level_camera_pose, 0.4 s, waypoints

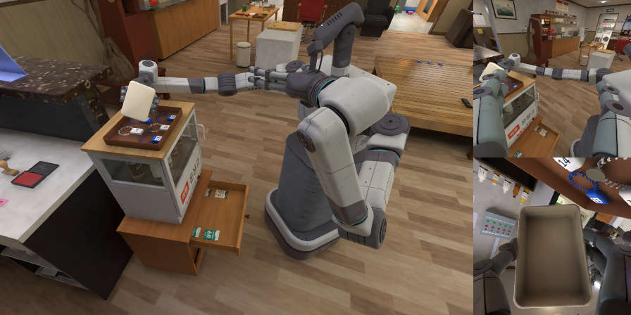R -367 420 738, 9 13 -99, 86 48 14, 84, tips 0 -53 146, 12 49 146, -12 49 147. L 109 215 536, -37 12 92, 93 2 37, 126, tips 0 75 145, 12 -74 147, -12 -74 147. Camera 1526, 0 69 73, 100 0 0
R408605434509513401586548514084t500500500i500500500m500500500 L527554384463512592593502537126t500500500i500500500m500500500

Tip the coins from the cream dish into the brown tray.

R408605434509513401586548515070t500523499i500482499m500481499
